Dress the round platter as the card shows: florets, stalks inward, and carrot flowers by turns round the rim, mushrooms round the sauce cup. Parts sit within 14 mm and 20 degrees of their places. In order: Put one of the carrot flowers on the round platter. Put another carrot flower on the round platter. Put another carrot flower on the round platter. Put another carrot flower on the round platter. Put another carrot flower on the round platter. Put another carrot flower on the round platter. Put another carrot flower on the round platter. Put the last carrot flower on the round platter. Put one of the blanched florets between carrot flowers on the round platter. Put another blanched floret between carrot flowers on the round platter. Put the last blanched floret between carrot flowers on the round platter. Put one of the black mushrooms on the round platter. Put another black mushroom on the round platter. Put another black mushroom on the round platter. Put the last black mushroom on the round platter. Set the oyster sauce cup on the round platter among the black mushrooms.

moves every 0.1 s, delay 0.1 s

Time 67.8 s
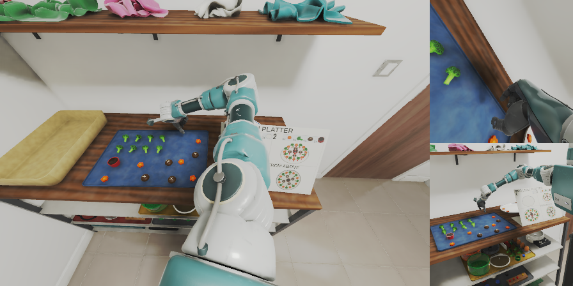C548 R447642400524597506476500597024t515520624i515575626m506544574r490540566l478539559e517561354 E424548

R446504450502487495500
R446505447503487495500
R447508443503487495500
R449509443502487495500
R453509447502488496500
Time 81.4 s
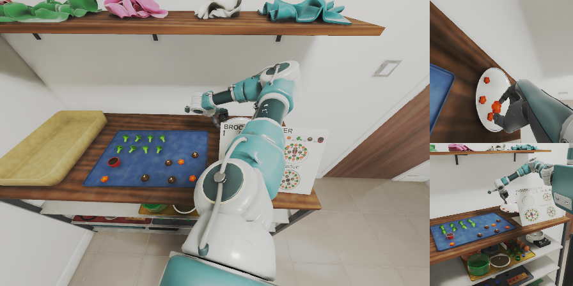C548 R509632398536591481546500589012t515528624i516566625m507545563r490542556l478541551e544548345 E424548

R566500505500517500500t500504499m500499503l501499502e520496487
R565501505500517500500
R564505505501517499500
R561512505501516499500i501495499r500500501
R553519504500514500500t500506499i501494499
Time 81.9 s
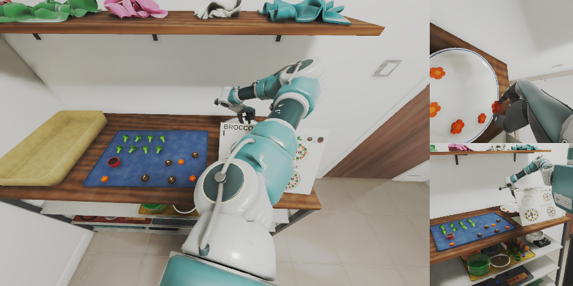C548 R547634401528591470574500567011t515529624i515566625m507544566r490542559l479540553e554545338 E424548

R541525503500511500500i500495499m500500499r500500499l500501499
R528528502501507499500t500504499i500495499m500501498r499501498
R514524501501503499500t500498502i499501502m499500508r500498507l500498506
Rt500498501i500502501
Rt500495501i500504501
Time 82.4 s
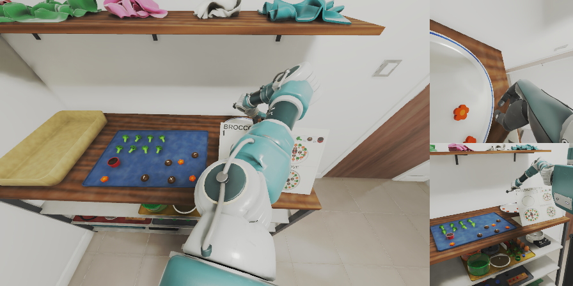C548 R563647403523591466583500556004t515533623i516561625m506544569r490541562l479539556e550550341 E424548

Rt500499500i500501500
Rm500500501
R499499499t500498500i499503500
R496497500t500492500i499508500
R491493501t500487500i499512500
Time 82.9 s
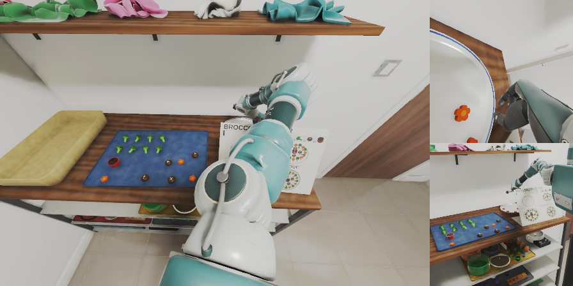C548 R563647403523591466583500556007t515531624i516563625m506544574r490540566l478539559e550549341 E424548

R481490504500501500500
R472490507500502500500i500506500
R469498508500502500500
R472508507500502500500
R481513504
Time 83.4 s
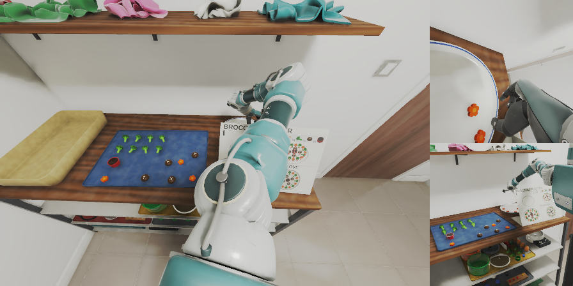C548 R552644406522591466584500554026t515518624i515575625m506544574r490540566l478539559e544552345 E424548

R489513502
R497509499
R499503498
hold
hold
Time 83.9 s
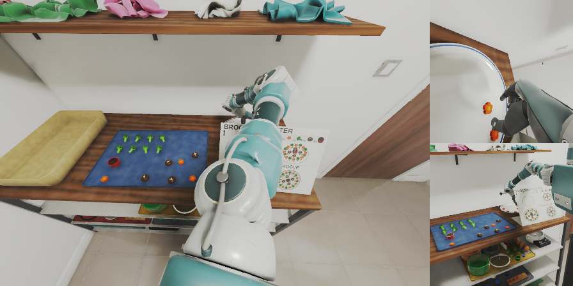C548 R548649407522591465584500553026t515518624i515575625m506544574r490540566l478539559e541553346 E424548

R500499499
hold
R500501499t500501500i500499500
R500507498t500506500i500495500m500500499r500501499
R500512498t500501500i500499500m500499500r500501500
R500514499m500499500
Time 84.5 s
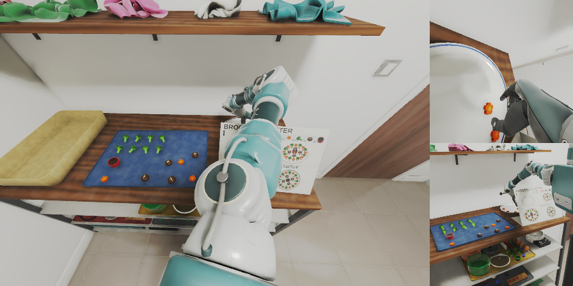C548 R548651407522591465584500554024t515519624i515574625m506544574r490540566l478539559e540554347 E424548

R499513499501501500500m500500501r500500501
R499511499
R500508499m500501500
R500504498
hold
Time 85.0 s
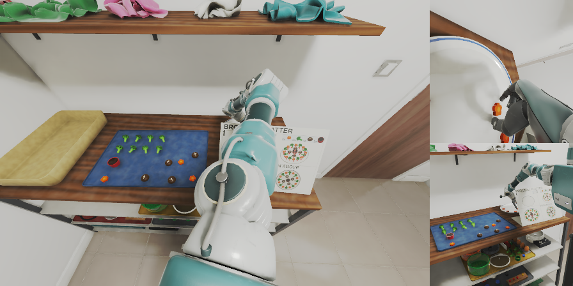C548 R548658408521591466585500553025t515519624i515574625m506544574r490540566l478539559e534557349 E424548

hold
R500501498
Rt500506501i500494500
Rt500511500i500489500
Rt501511500i501488500
Rt502503499i501496499
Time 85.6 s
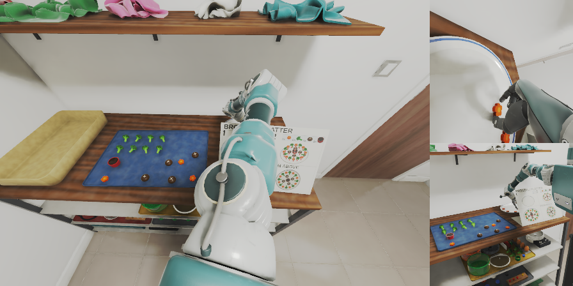C548 R549657408522591466585500553014t514526624i514569626m506544574r490540566l478539559e534557350 E424548

Rt502506499i502492498m500500498r500500498l500501499
Rt502510498i502488497m500500497r500500497l501500497
Rl501501497
Rt501511498m500500497r500500497
R499498497t502511497m500500497r500500497l501501498
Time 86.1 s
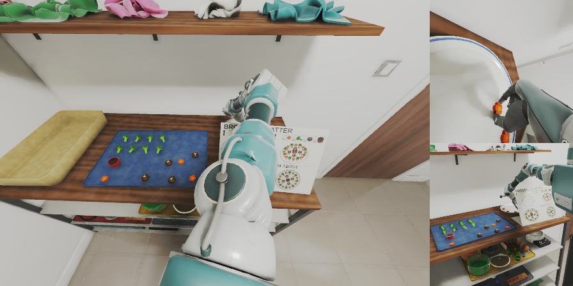C548 R548657408522591466585500553012t514528624i515566625m506544571r490540563l479540556e534557350 E424548

R499494497i502489497m500500497l500500498
R500486496m500500497r500500497l500500498
R502478496t500506499i500493499m500500497l500500498
R511474494500499500500t500504499i500495499m500500497r500501497l500501498
R521474492r499501499
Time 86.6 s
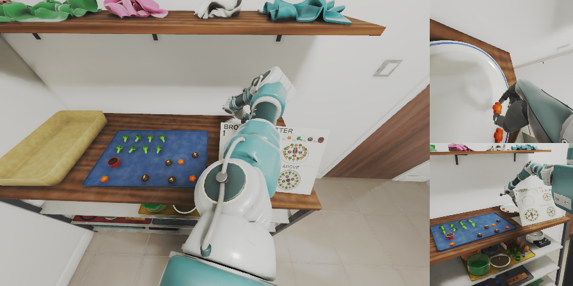C548 R549651407521592466585500553012t515528624i515566625m506544567r491540559l479540553e539554347 E424548

R528482490499499500500r499501499l500501500
R531492490499499500500m500500501r499501500l500500501
R525505492r500501501
R515516495500499500500
R505523497
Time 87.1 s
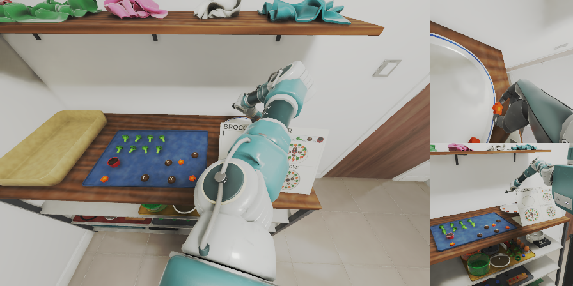C548 R563648403522591466584500555013t515527624i515566625m507544566r490542559l478541554e547550343 E424548

R500524499
R499519499t500507499i501494499
R499513499t500508498i501493498m500500499r500500499l500500499
R499506498m500501498r500500498
Rt500505499i500495499m500501499
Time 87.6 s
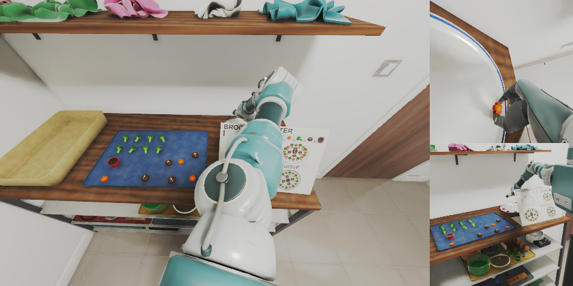C548 R563657403523591466584500555013t514527624i515566625m507544565r490542559l478541553e542554346 E424548

R499501498t501506499i501494499
Rt501508499i501492499
Rm500500499
Rt500504499i500497499
R499500498t500500499i500501500m500500501
Rt500499500i500502500m500500501
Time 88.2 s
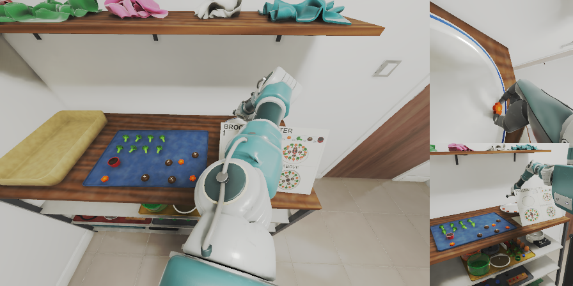C548 R564657404523591466584500555013t514527624i515566625m507545564r490542558l478541553e542554346 E424548

R499499498t500498500i500502500
R499496497t500498500i500503500
R499492497t500496500i500505500
R499486497t501495500i500506500m500499503r500498503l500500502
R498481498m500500506r500497504e510496494
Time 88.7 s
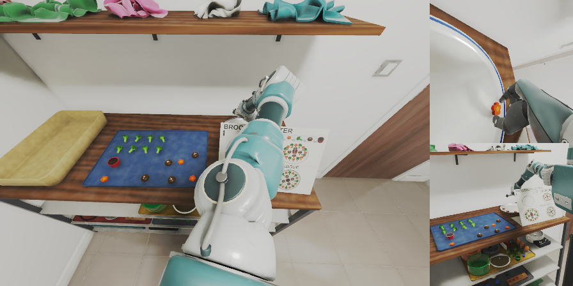C548 R563655403522591466583500555020t514523624i515570625m507545565r490542558l478541553e543553345 E424548

R491478500501498500500m500499507r500499506l501499505e512496493
R483477502502496501500m500500505e510493493
R473478505503494502500m500500503r500501503l501499504
R464481508503491503500r500500502l500500502
R454487510504489504500m500500501r500500502
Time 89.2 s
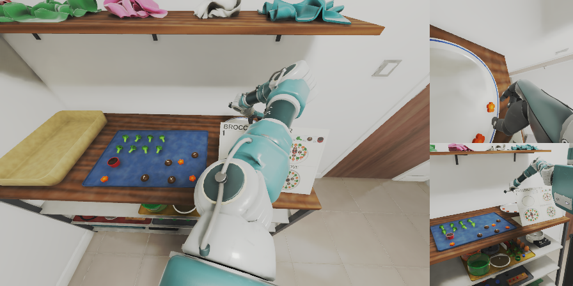C548 R553643406523593472578500562024t514520624i515574625m507544573r490540565l479539559e549548341 E424548

R449493510504488504500l500500501
R446498510505487504500
R446499510505487505500
R447500508504487505500e488510508
R447499506504487505500
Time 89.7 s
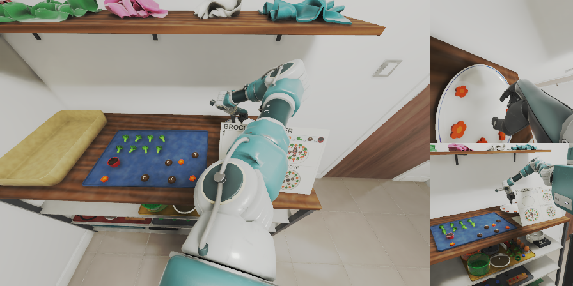C548 R526642412520597484562500579024t515520624i515574625m507544574r490540566l479539560e545549344 E424548

R447500504504487506500
R447500503504487506500
R447500500503487506500
R447499498503487506500
R448499495503488506500
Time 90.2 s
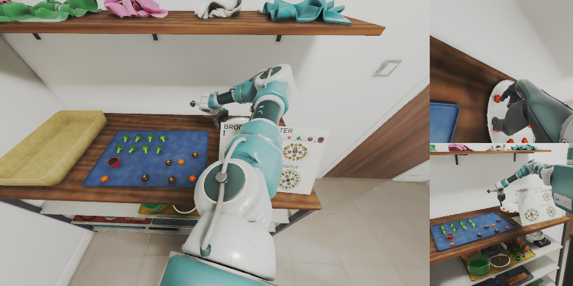C548 R500642414514599493544500590024t515520624i515574625m507544574r490540566l479539560e540552347 E424548

R447499493503488506500
R447500490502487506500
R447500488502487507500
R447499484501487507500
R448499481501487507500
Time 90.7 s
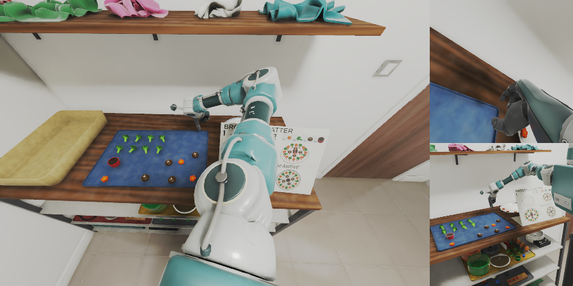C548 R469642409502600499520500598024t515520624i515574625m507544574r490540566l479539560e531555351 E424548

R447499479501487507500
R447500476501487507500
R447500472500487507500
R447500470500487507500
R447499467500487507500
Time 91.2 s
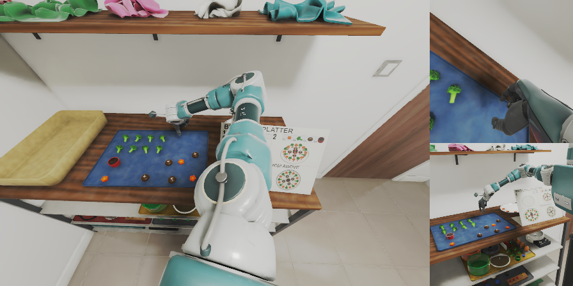C548 R441642397490600499496500600024t515520624i515574625m507544574r490540566l479539560e521559353 E424548

R447499464500487507500
R447499462499487507500
R447500460499487506500e470507503
R447500458499487506500e467505502
R445499456498487507500e466506500
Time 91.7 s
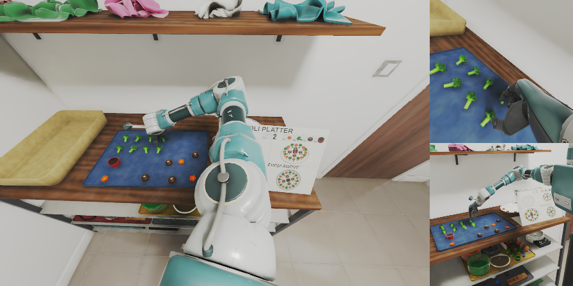C548 R412642377480598494473500596024t515520624i515574625m507544574r490540566l479539560e507563355 E424548

R446502453498487507500
R447504452498487506500
R446506451497487506500
R446507450497487506500
R449508452497488506500
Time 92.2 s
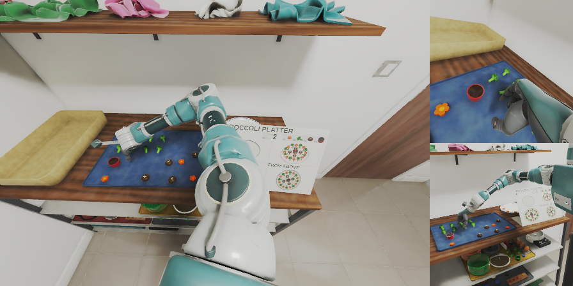C548 R386644354472595485453501588024t515520624i515574625m507544574r490540566l479539560e491568353 E424548

R454509455497489505500e460513486
R463508463498491504500e467509487
R472506472498494504500e476508489
R484505483499496503500e484508492
R493503492
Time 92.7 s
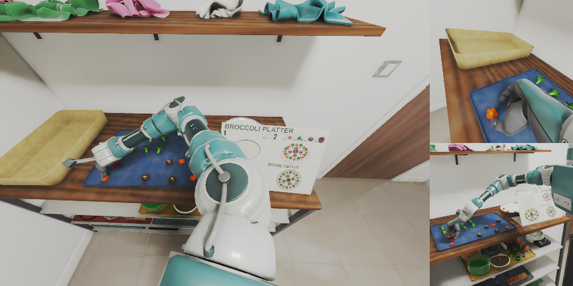C548 R365649334468592475439500579024t515520624i515574625m507544574r490540566l479539560e472575347 E424548

R498501497
hold
hold
R502506497500501500500
R502513496500502500500
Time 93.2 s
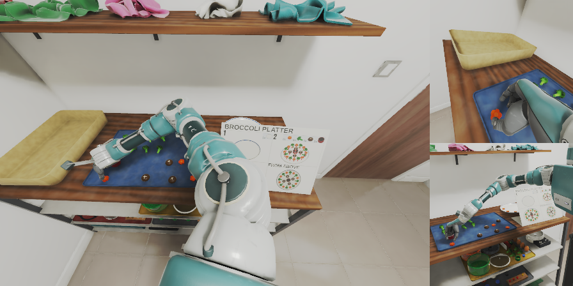C548 R364650334468591475438500579024t515520624i515574625m507544574r490540566l479539560e471575346 E424548

R502516496500502500500
R501515497500502500500
R501513498
R501510499
R501505499
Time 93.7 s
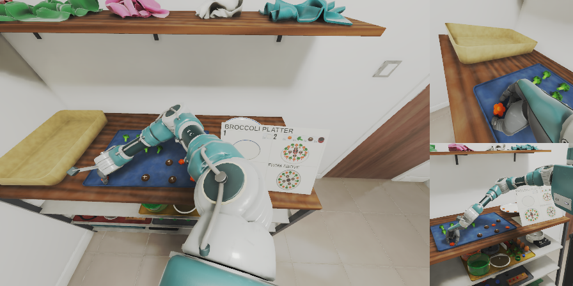C548 R365657333467591476441500581024t515519624i515574625m507544574r490540566l479539560e470580344 E424548

hold
hold
Rt499502500i500497500
Rt499508500i500492500
Rt499511500i500489500
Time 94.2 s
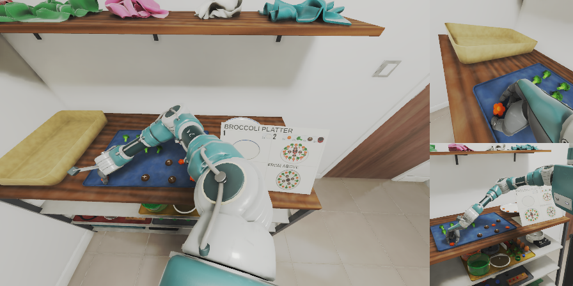C548 R364658333467591475441501581024t516520624i515573625m507544574r490540566l479539560e469580344 E424548

Rt499511500i500495500
Rt499504500i500495500
Ri501496499
Rt499505498i501491498m500500499r500500498l500500499
Rt500511497i502488497m500500497r500500497l501500497
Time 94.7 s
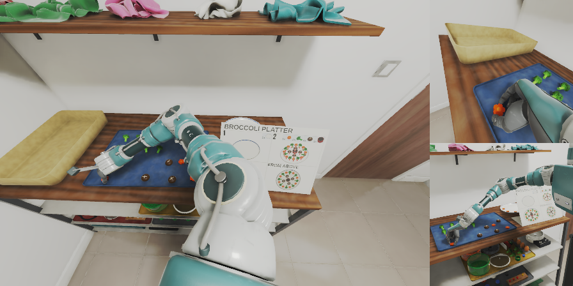C548 R364658333467591475441501581014t516525625i515565625m507544573r490540566l479539559e469580344 E424548

hold
Rt499512497m500500497r500500497
R501503499m500500497r500500497l501500498
R501499499m500500497l500500498
R501494499m500500497r500500497l500500498
R502486501t500512498m500500497l500500498
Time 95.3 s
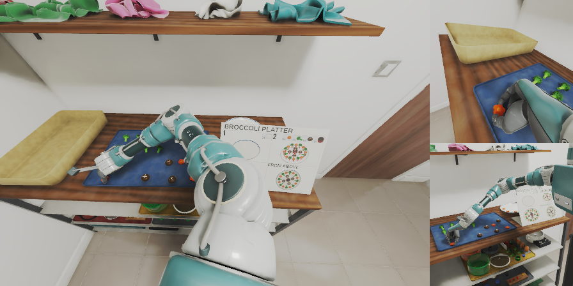C548 R364658333468591476441501581012t516526624i516563625m507544569r490540561l479539555e469580344 E424548

R505478503500501501500e505488506
R513474512500504501500i501490497m500500497r500501497l500501498
R522474522500507500500
R534477537500511500500
R543480548500514500500t502511497m500501498r500501499l500501499
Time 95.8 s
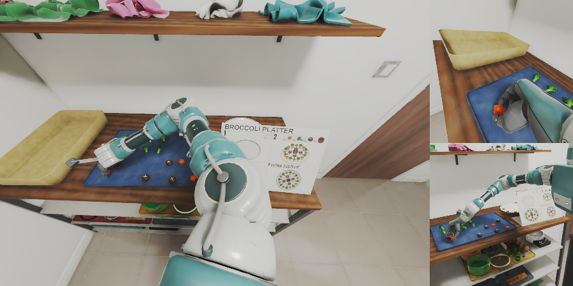C548 R370648339466591478445500584012t515526624i515563625m507544564r490541557l479540552e476575348 E424548

R552488557500517500500e546484514
R557494561500518500500
R559497562500519500500r499501499l500501499
R559498562500520500500
R559499559500520499500
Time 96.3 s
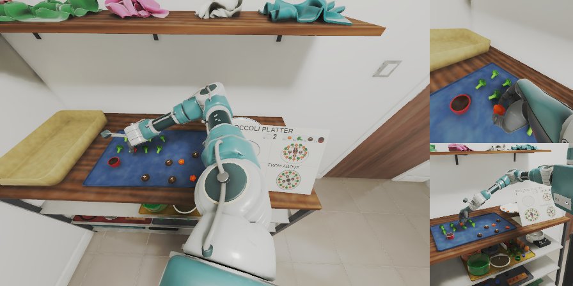C548 R395642369460591489473500596012t516526624i515563625m507545562r490542556l478541551e499567354 E424548

R558499557500519499500
R558499554500519500500
R558500552500520500500
R558499549501520500500
R558499546501520500500
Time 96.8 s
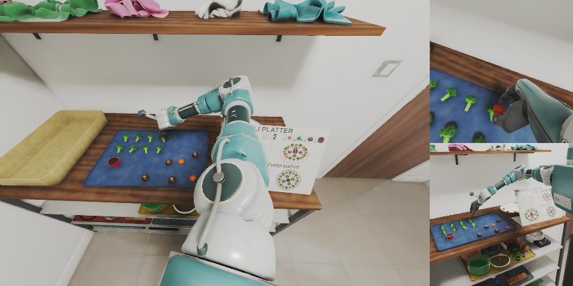C548 R425642400459591503508501600012t516526624i515563625m507545562r490542556l478542551e516562354 E424548

R558498542500519500500
R557498538500519500500
R557499534501520499500
R556499531501520499500
R556498527500520500500
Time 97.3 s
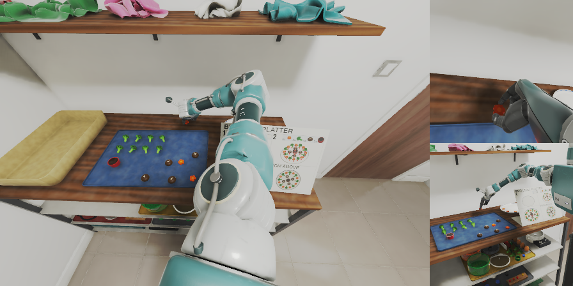C548 R458642424464591519546500589012t516526624i515563625m507545562r490542556l478542551e526557352 E424548

R556498523500519500500
R556499519500519500500
R556499516501520500500
R555498513501520500500
R555498510500520499500
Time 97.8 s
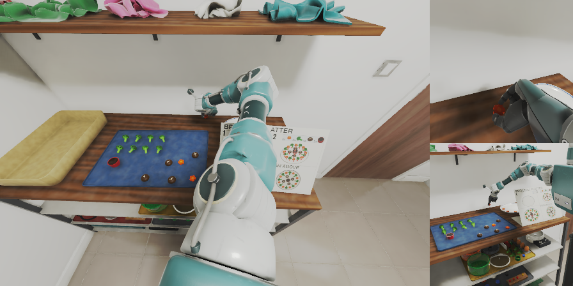C548 R485642435471591529571500570012t516526624i515563625m507545562r490542556l478542551e529554351 E424548

R555499507500520499500e507503498
R555499504500519500500
R554499501500519500500
R554498499500519500500
R554499497500520500500
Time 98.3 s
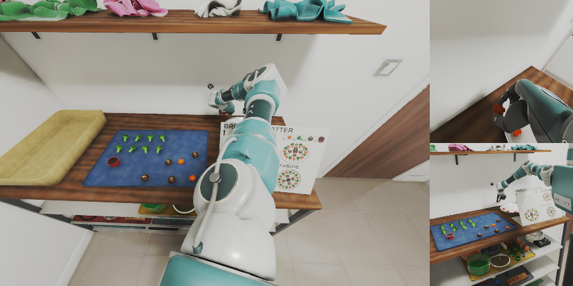C548 R514641440483591537591500541012t516526624i515563625m507545562r490542556l478542551e534553349 E424548

R553500495500520500500
R550505494500519499500
R547508494500517499500
R538513495500514500500
R529515496500511500500
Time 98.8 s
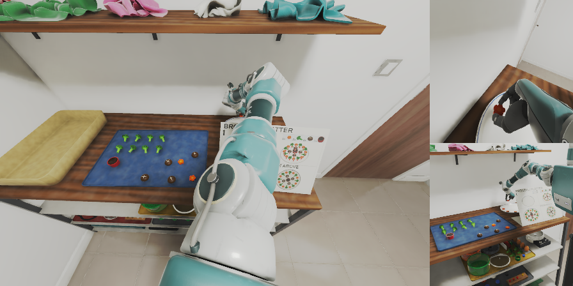C548 R541644439497591541600500507012t516526624i515563625m507545562r490542556l478542551e534553349 E424548

R517517497500507499500
R508516497
R502515498500501500500
R500513498
R498510497
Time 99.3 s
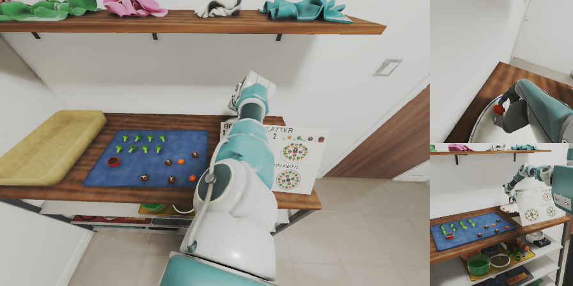C548 R551653438501591541600500496012t516526624i515563625m507545562r490542556l478542551e527559352 E424548

R499506496
R499502497
hold
hold
hold
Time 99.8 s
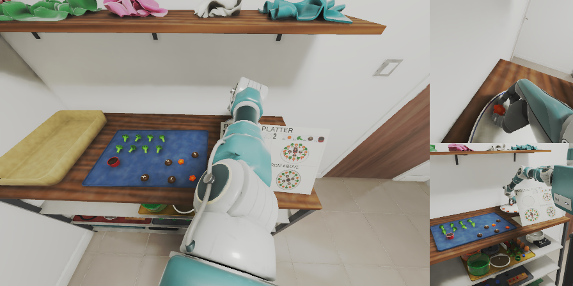C548 R551657438502591540600500496012t516526624i515563625m507545562r490542556l478542551e523562352 E424548

hold
R500498496
R499498495
R499498494
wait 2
R499498497t501510498r500501500
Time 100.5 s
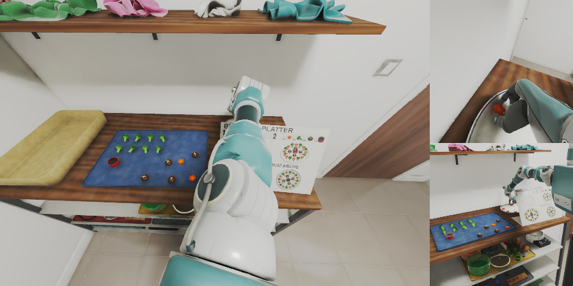C548 R551657437502591540600500496012t516526624i515563625m507545562r490542556l478542551e524562352 E424548

Rt501505499i501495499
R499497497t500499500i500501500r500499500
Rr500499500
R500496497t500499500i500502500
R500493497t500498500i500502500
R499490496t500497500i500503500
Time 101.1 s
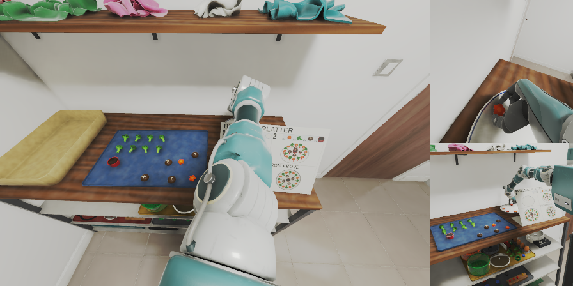C548 R551656437502591540600500496016t517524624i515566626m507545562r490542556l478542551e524561352 E424548

R498485496t499493500i500508500m500499505r500498502l500499501
R497481494500499500500t499495500m500498507r500499506l501498505
R491478491499497500500t499498500m499498508r500499505l500498504
R481478486498495500500m499500506l501498506
R469480482498491500500m499501505r500500502
